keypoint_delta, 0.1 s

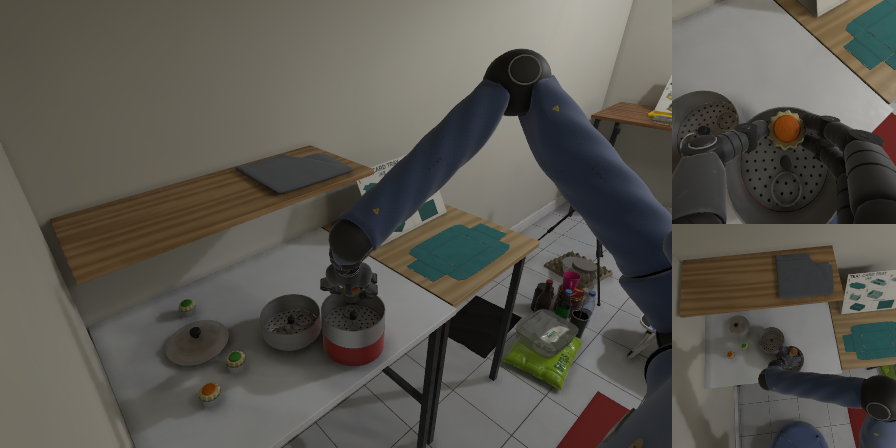R 15 692 860, 3 83 55, 100 -1 -4, 42, tips 0 -32 176, 15 32 178, -15 32 178. Base. Camera 851, -2 49 87, 100 3 0

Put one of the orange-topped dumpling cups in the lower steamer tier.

R500530499515499500485499501t500516495i500487497m500487497 B500500500
